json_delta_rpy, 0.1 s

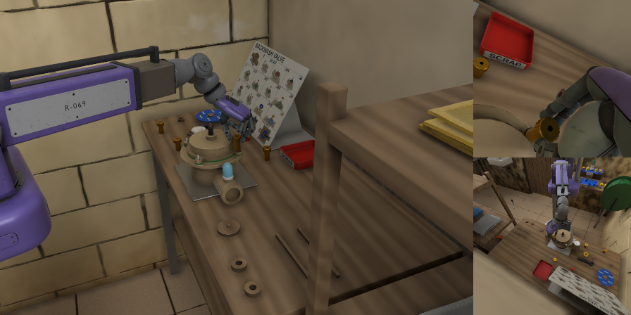R 688 85 150, -5 6 -100, 78 -62 -7, 19, tips 15 29 122, 24 64 123, 7 64 123, -8 28 64, -17 31 57. Base. Camera 90 -831 694, 47 73 -49, 83 -56 -4

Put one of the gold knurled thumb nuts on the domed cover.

{"arm": {"position": {"x": 0.4, "y": -0.3, "z": -0.1}, "rotation": {"roll": 0.3, "pitch": -0.2, "yaw": -12.0}, "grip": 0.05}}
